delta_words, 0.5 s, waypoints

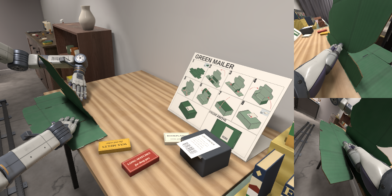R -356 537 689, -19 93 32, -15 -35 92, 30, tips 56 104 74, 27 144 97, 4 154 101, -18 146 96, -40 123 83. L -412 473 972, -37 87 -33, -49 13 86, 30, tips 55 -105 74, 27 -145 94, 5 -154 102, -17 -142 101, -40 -120 88. Base. Camera 1293, 0 44 90, 100 0 0

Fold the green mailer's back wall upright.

R right 2 down 8 near 1 tipnear 3 cw 1 close 2t500499501i500500500m496495505r497490509l500499503 L left 17 down 15 near 6 tipaway 7 ccw 2 tipright 11 close 1t502502500i498505507m500500500r500497496l499498497 B500500500
